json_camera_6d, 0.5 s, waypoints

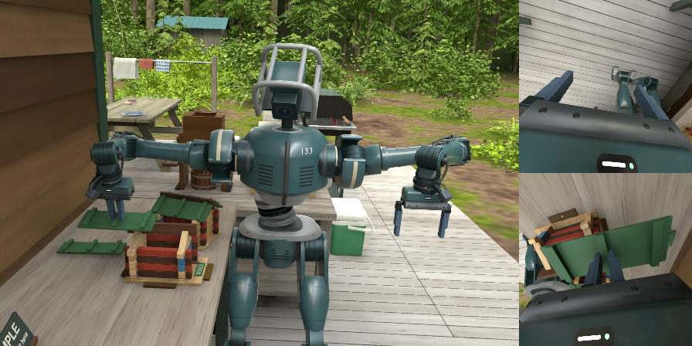R -416 124 1305, -1 84 54, -100 -5 5, 13. L 434 160 1212, -4 96 29, -100 -4 1, 110. Base. Camera 722, 4 -96 -29
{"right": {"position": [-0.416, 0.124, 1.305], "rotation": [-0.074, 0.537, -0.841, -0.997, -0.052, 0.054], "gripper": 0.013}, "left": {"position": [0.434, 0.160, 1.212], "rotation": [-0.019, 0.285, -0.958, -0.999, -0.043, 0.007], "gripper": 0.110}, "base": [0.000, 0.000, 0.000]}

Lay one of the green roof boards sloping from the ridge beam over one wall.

{"right": {"position": [-0.317, 0.123, 1.310], "rotation": [-0.039, 0.711, -0.702, -0.999, -0.046, 0.010], "gripper": 0.000}, "left": {"position": [0.434, 0.160, 1.211], "rotation": [-0.019, 0.284, -0.959, -0.999, -0.044, 0.007], "gripper": 0.110}, "base": [0.000, 0.000, 0.000]}
